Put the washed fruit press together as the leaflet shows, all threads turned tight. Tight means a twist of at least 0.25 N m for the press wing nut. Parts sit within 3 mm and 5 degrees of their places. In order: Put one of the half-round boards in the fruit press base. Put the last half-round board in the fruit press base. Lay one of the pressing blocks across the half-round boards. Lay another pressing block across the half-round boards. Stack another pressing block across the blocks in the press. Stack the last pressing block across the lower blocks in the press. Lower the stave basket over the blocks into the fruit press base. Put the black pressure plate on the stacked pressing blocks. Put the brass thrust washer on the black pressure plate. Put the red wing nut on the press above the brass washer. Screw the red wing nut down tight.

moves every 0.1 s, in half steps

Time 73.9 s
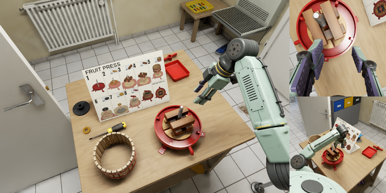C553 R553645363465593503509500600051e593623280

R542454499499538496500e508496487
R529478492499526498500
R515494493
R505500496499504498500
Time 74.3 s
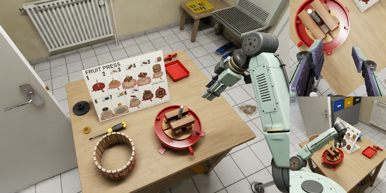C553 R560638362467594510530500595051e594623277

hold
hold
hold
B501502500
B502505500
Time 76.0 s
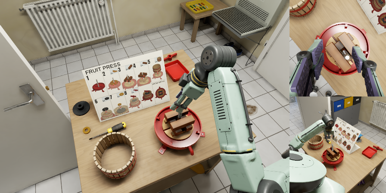C553 R525639348468594509528500596051e561623264

B521541503
B521543504
B521544504
B522545504
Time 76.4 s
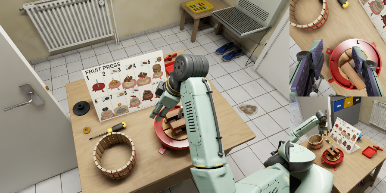C553 R505638339468594509527500596051e541623255

B522544503
B522544503
B523545504
B522544504
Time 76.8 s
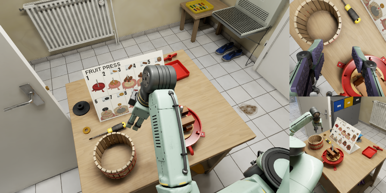C553 R483638330467594509526500596051e521623247

B522544504
B521543503
B521541503
B520540503
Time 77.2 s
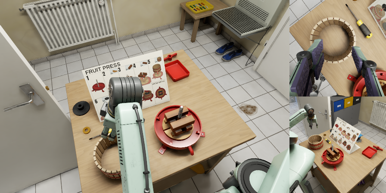C553 R463638321467594508525500597051e501623238

B519539503
B518537503
B517535503
B516531503
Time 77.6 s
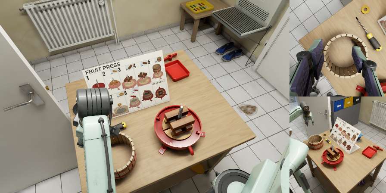C553 R445639312467594508524500597051e485623230

B515529502
B513527502
B511523502
B510520502
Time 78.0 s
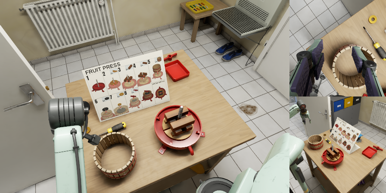C553 R433639306467594508524500597051e472623224

B509517501
B507513501
B505510501
B503506501
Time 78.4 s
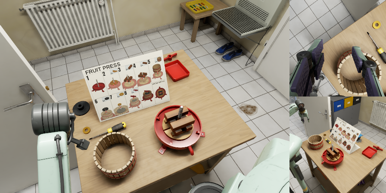C553 R426638303467594508523500597051e466623221

hold
hold
hold
hold
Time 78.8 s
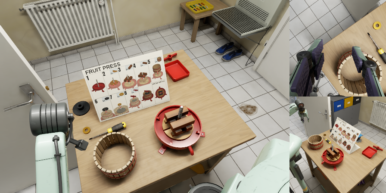C553 R426638303467594508523500597051e466623221

hold
R510514499500508500500
R523532499500518500500
R539558497499534498500e500546462
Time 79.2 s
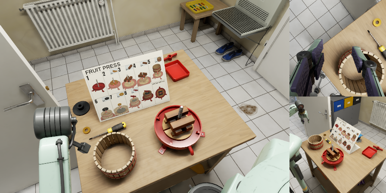C553 R428642303468594510529500596051e465626219

R553580495499546498500e515542444
R556594496499554498500e514556442
R554598497499558498500e504582450
R546592499499554498500e500586462
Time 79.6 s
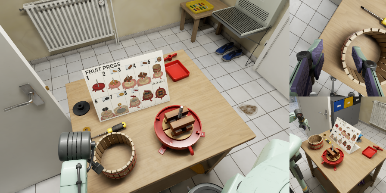C553 R439661302474594521563501578051e467639208

R537578498499546498500e502572474
R526554496499528496500
R516534497499512498500
R508516497
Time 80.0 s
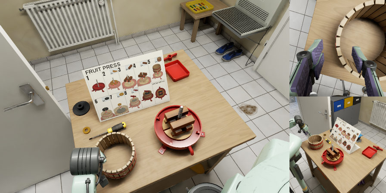C553 R445674302480595526579500561051e468651203

hold
R500500500
hold
R498504501499500498475
